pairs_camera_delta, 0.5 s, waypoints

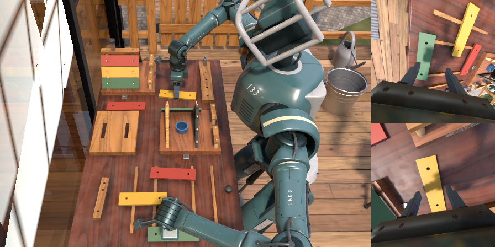R -35 -146 1609, -2 69 73, 9 -72 69, 62. L -43 297 1116, -1 34 94, 1 -94 34, 62. Base. Camera 1098, 2 -69 -72

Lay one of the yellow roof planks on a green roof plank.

R: position x=+1 y=+13 z=+15 rotation rx=-0.1 ry=+0.7 rz=+0.0 | L: position x=+0 y=+0 z=+0 | base forward=+0 left=+0 turn_left=+0.0
